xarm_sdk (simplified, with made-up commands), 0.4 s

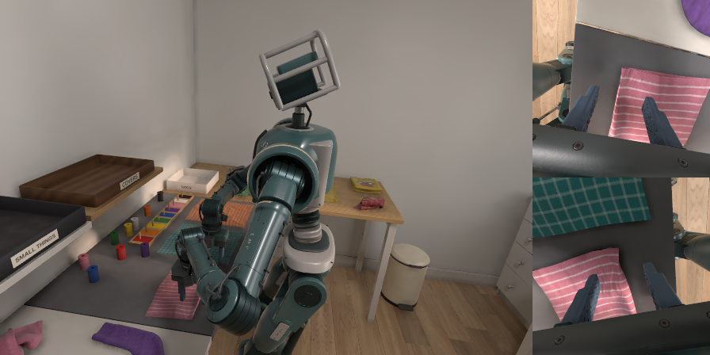R 290 40 60, 1 1 -100, -100 1 -1, 56. L 287 235 60, 0 -1 -100, 100 0 0, 56. Base. Camera 19 927 732, 10 -93 -35, -99 -13 6
right.set_servo_cartesian([289.9, 40.4, 59.8, -179.7, 0.7, -90.4])
right.set_gripper_position(433)
left.set_servo_cartesian([286.6, 234.9, 60.0, -179.8, 0.4, 90.0])
left.set_gripper_position(434)
base.move(0.0, 0.0, 0.0)

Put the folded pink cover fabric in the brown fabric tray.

right.set_servo_cartesian([292.3, 40.7, 48.6, -179.7, 0.5, -90.3])
right.set_gripper_position(375)
left.set_servo_cartesian([285.9, 234.7, 48.6, -179.9, 0.4, 90.0])
left.set_gripper_position(376)
base.move(-0.2, 0.0, 0.0)
